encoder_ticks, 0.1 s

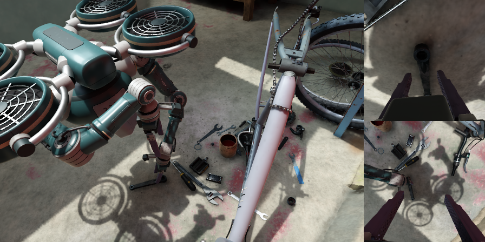R joints 94 1 -76 88 -86 103 46, 292 38 485, 0 1 -100, 67 -74 -1, 80. L joints 31 21 -103 68 65 -35 112, 138 49 56, -20 -31 -93, 84 -55 0, 50. Torso joints 15. Camera 729 -195 1095, -53 42 -73, 71 70 -12
3117,2060,1181,3052,1064,3223,2570,80,2403,2285,877,2824,2785,1651,3321,50,15

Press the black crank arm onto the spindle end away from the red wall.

3116,2061,1180,3054,1064,3222,2570,80,2397,2277,877,2810,2787,1655,3315,50,15
